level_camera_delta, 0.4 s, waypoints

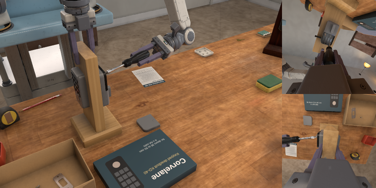R -165 364 664, 0 100 -1, -86 0 -51, 35. L -14 429 772, -73 2 -68, 61 45 -65, 29. Camera 649, 0 60 80, 100 1 0

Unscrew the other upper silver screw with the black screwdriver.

R501507503501501500490 L496496498598498594490
